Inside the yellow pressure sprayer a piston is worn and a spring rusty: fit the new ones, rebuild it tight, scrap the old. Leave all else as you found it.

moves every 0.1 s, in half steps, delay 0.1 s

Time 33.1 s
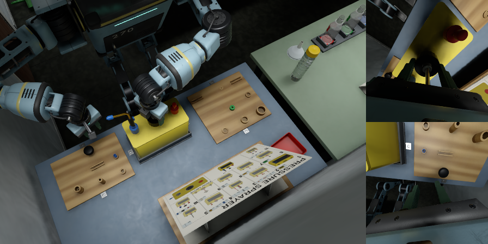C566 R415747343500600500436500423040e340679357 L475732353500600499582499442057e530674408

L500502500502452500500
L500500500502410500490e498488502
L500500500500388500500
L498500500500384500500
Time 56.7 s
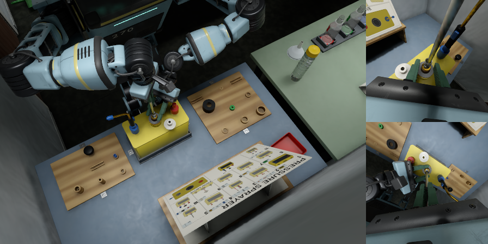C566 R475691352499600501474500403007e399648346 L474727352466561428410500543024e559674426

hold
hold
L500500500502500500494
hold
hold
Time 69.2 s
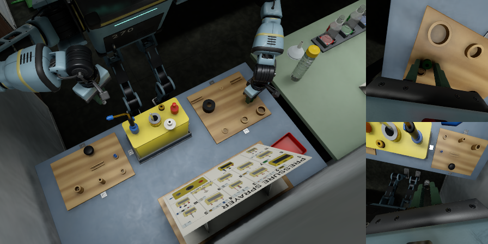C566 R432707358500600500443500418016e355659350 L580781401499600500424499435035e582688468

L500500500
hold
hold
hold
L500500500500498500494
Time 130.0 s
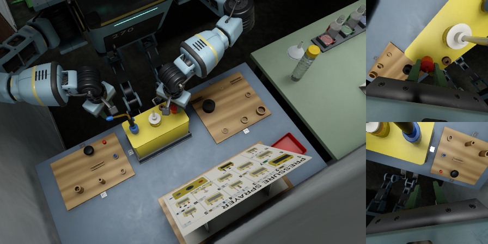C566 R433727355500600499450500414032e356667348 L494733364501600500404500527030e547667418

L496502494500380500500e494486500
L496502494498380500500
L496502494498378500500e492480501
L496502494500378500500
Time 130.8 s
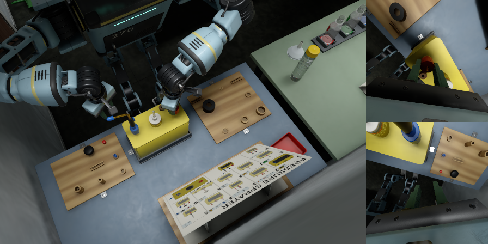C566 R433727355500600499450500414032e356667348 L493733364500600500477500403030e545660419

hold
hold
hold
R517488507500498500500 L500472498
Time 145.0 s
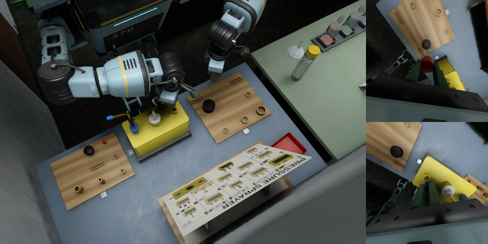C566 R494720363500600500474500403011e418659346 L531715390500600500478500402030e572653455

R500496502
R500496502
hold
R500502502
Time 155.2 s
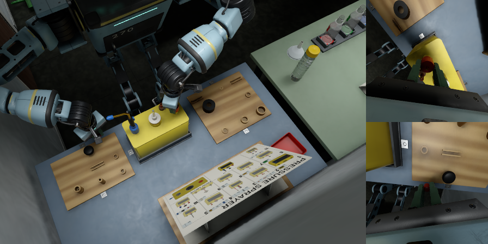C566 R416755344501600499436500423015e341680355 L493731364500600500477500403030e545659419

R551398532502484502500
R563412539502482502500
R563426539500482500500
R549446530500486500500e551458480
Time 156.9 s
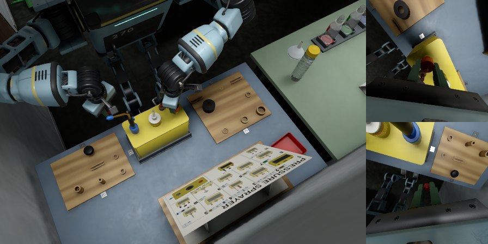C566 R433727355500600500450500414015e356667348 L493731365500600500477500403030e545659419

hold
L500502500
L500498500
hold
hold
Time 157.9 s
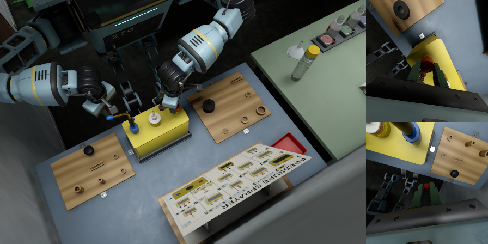C566 R433727355500600500450500414015e356667348 L493731365500600500477500403030e545659419

L500498500
hold
hold
L500504500
L500508498
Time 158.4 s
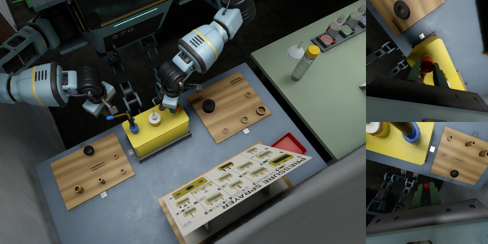C566 R433727355500600500450500414015e356667348 L493731365500600500477500403030e545659419

hold
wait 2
L500502500
L500498500
hold
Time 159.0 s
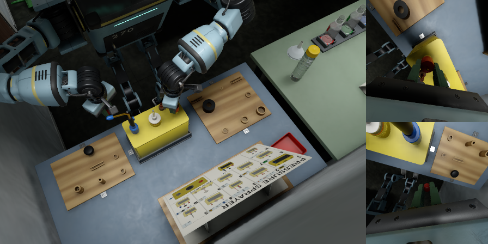C566 R433727355500600500450500414015e356667348 L493731365500600500477500403030e545659419

hold
L500504500
L500508500
hold
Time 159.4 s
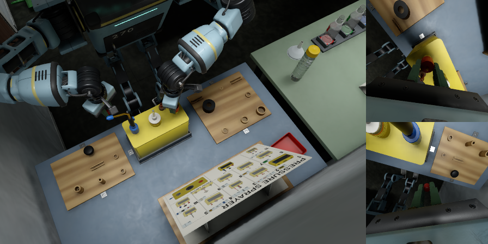C566 R433727355500600500450500414015e356667348 L493731365500600500477500403030e545660419

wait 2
L500508500
hold
L498506500
hold
L500506502
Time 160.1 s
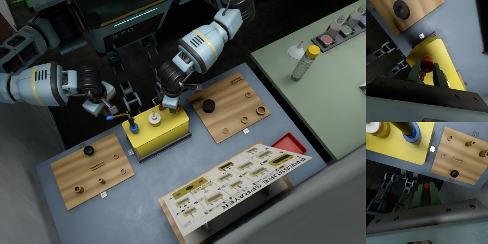C566 R433727355500600500450500414015e356667348 L493732365500600500477500403030e545660419

hold
L502500500
L500504498
L500506500
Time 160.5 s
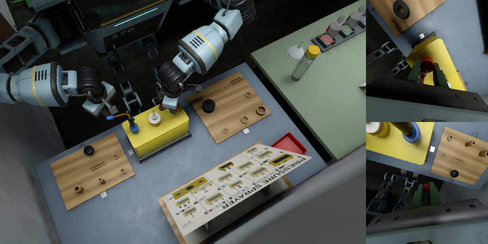C566 R433727355500600500450500414015e356667348 L493733365500600500477500403030e545660419

L500506500
L502506500
L500506500
L500506500500498498500
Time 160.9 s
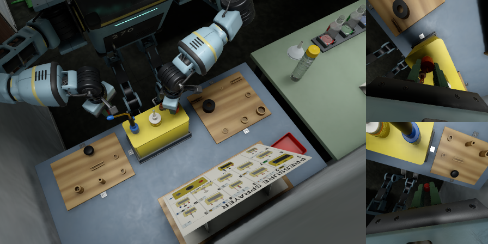C566 R433727355500600500450500414015e356667348 L493733365500600500477500403030e545661419

L500508500
hold
hold
hold
L500506500
L500506500500502500500
L500500500500500500500
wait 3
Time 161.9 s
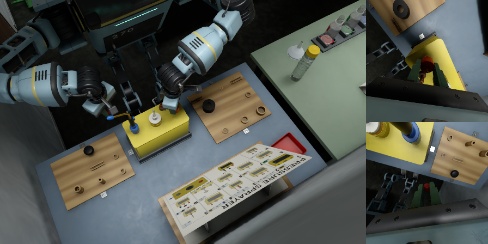C566 R433727355500600500450500414015e356667348 L493733365500600500478500402030e545661419

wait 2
L500502500500508500500
L500502500500548500500
L500502500500590500500e506514500
L500502500500610500500
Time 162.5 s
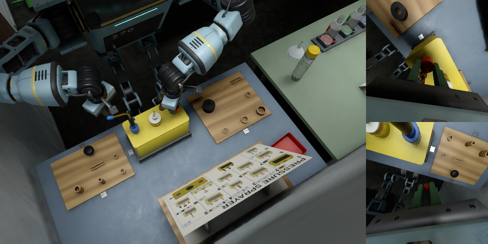C566 R433727355500600500450500414015e356667348 L493733365500600500456500410030e546662419

L500502500500616500500
L500502500500616500500e506518500
L500502500500616500500
L500502500500616500500e504510500
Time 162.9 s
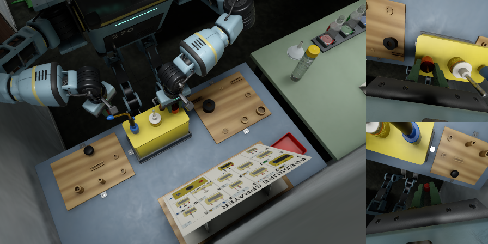C566 R433727355500600500450500414015e356667348 L494733365500600500403500474030e548666419

L500502500500616500500
L500502500500616500500
L500502500500614500500e502514498
L500502500500614500500
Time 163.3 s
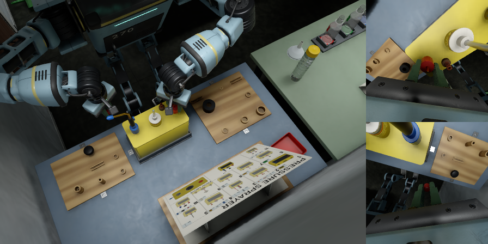C566 R433727355500600500450500414015e356667348 L494733365500600500417500556030e549669419

L500502498500616500500
L500502498500616500500e502510500
L500502498500616500500
L500502498500616500500
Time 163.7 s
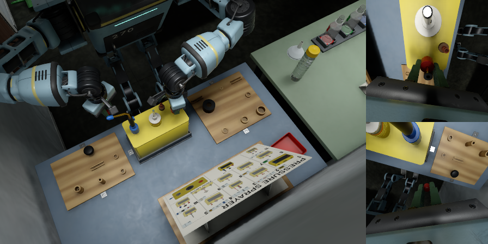C566 R433727355500600500450500414015e356667348 L494734365500600500487500599030e549671418

L500502498500616500500e500510498
L498502500500614500500
L498502500500614500500e500504500
L498502500500616500500
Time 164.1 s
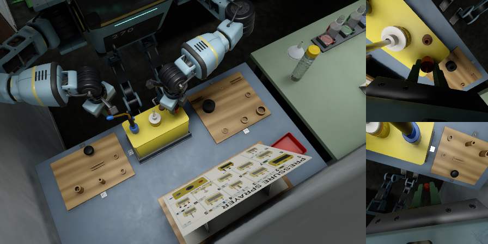C566 R433727355500600500450500414015e356667348 L494734364500600500566500575030e549673418

L498502500500616500500
L498502500502616500500e500512498
L498502500502616500500
L498502500500616500500e500502500
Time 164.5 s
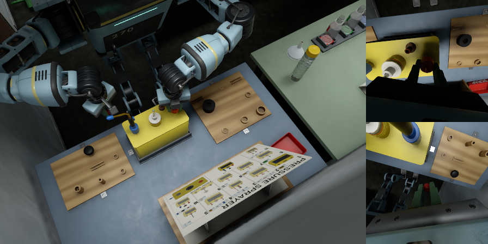C566 R433727355500600500450500414015e356667348 L494734364501600500600499499030e549676418

L500502502500606500500
L500502502500568500500
hold
hold
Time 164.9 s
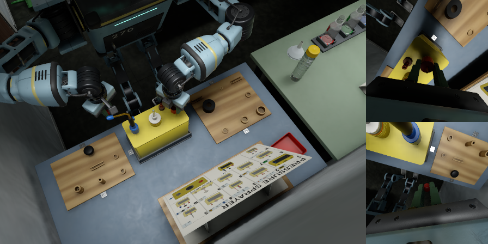C566 R433727355500600500450500414015e356667348 L493734364501600499580499441030e549676418

hold
L502504500500452500511
L502506500500406500500e500496500
L500504500500386500500
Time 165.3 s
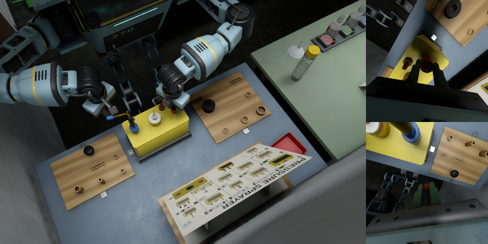C566 R433727355500600500450500414015e356667348 L494734364500600500592500460041e549676418

L500498500500384500500e498488500
L500498500500384500500
L500500500500384500500
L500502500500384500500e498494498
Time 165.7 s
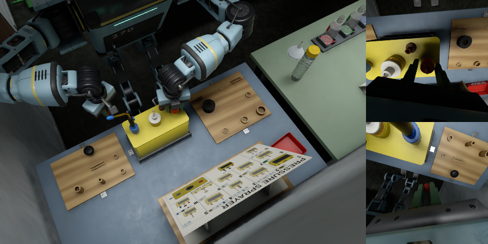C566 R433727355500600500450500414015e356667348 L494734364500600500590500543041e549675418

L500498500500384498500
L500498500500386498500e498490500
L500498500500384500500
L500500500500384500500e498490500
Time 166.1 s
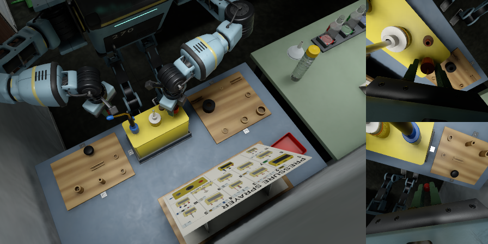C566 R433727355500600500450500414015e356667348 L494734364501600500527500596041e549673418

L500502500500384500500
L500500500500384500500e498482502
L500500502500382500500
L500500500500380500500
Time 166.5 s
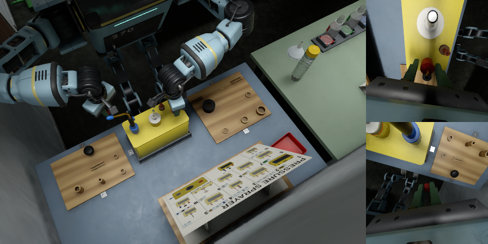C566 R433727355500600500450500414015e356667348 L494734364500600500444500583041e548670418

L500502500500380500500e498490500
L500500500500378500500
L500498500500380500500e496484500
L500498500500380500500
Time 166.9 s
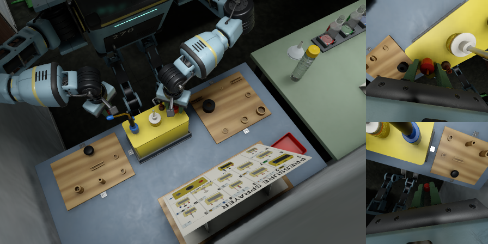C566 R433727355500600500450500414015e356667348 L494735364500600500400500508041e548667418

L500500500500378500500e494484500
L500502500500378500500
L500498500500378500500e494482500
L500500500500402500483
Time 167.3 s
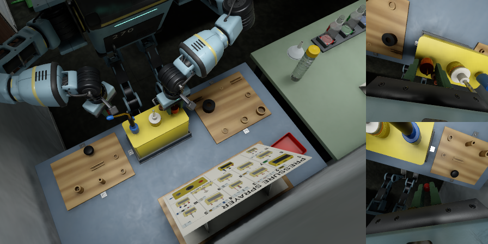C566 R433727355500600500450500414015e356667348 L494734364500600500431500427041e547664418

L500500500500448500500
hold
hold
L500500500500524500500
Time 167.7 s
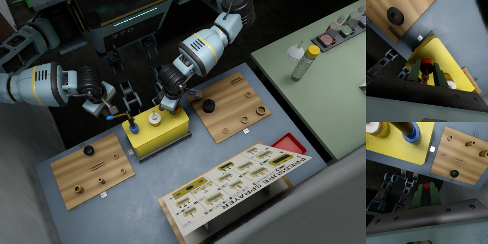C566 R433727355500600500450500414015e356667348 L494734364500600500460500408031e546663418

L500500500500570500492e500506498
L500500500500606500500
L500500500500618500500
L500500500500620500500e506514500
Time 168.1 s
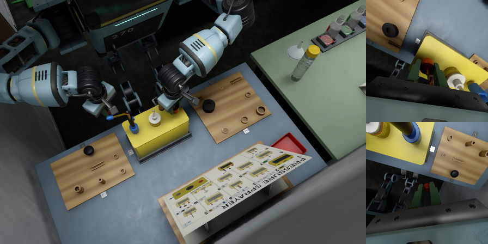C566 R433727355500600500450500414015e356667348 L494734364501600500417500444031e547666418

L500500500500622500500
L500500500500622500500e504514500
L500500500500620502500
L500500500500620500500e504508502
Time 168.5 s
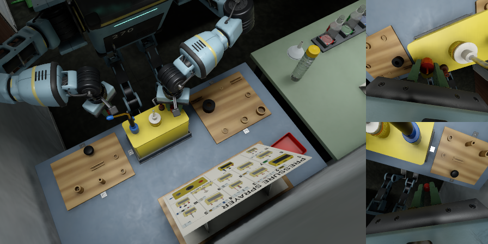C566 R433727355500600500450500414015e356667348 L494734364501600500404501529031e548669418

L500500500500622500500
L500500500502620500500
L500500500502618500500e502510500
L500500500500616502500
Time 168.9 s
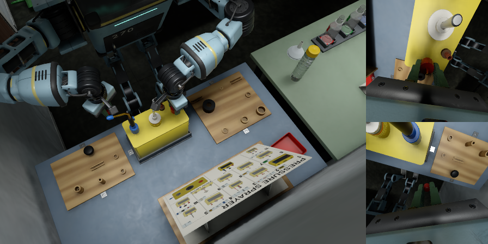C566 R433727355500600500450500414015e356667348 L494735364501600500463501593031e548672418

L500500500500616502500e502508500
L500500500502616500500
L500500500502614500500
L500500502500616500500e502508500
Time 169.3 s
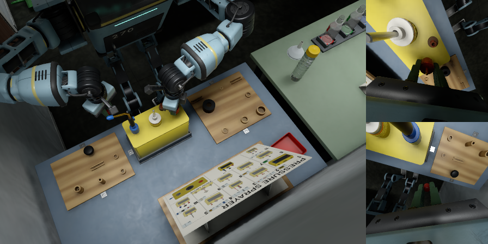C566 R433727355500600500450500414015e356667348 L494735364501600500546500589031e549674418

L500500500500616500500
L500500500502616500500e500504500
L500500500502614500500
L500500500500614500500e500502500
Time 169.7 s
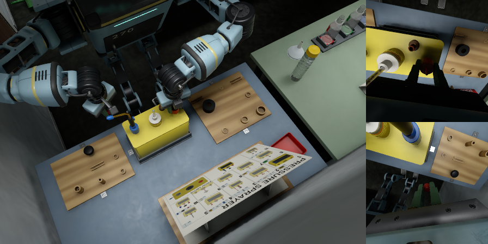C566 R433727355500600500450500414015e356667348 L494735364501600500597500524031e549675418

L500500500500616500500
L498500500500614500500
L498500500500578500500
hold
